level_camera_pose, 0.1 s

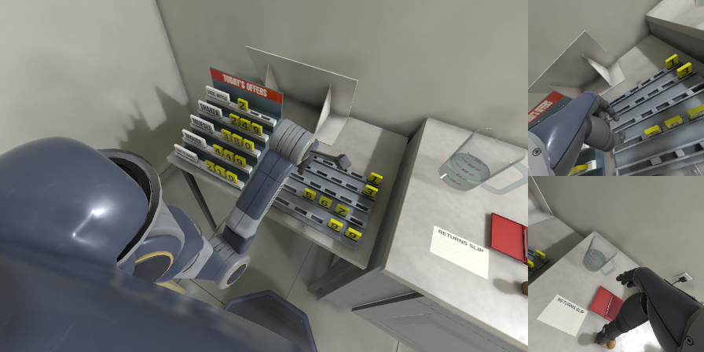R 543 351 158, 0 100 0, 53 0 85, 96, tips 15 -12 123, 21 106 124, 4 106 125, -13 107 122, -28 104 102. L 114 517 386, 0 100 1, -43 0 -90, 10, tips 15 -29 124, 15 -65 125, 7 -43 74, -10 -40 66, -21 -39 60. Base. Head 32 56. Camera 1470, 0 83 56, 100 0 0
R636588290500600500553500585096t500500500i500500500m500500500r500500500l500500500 L528629347500600501457500410010t500500500i500500500m500500500r500500500l500500500 B500500500 E500500

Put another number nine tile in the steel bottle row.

L536633336500600501457501410010m500500499 E499500
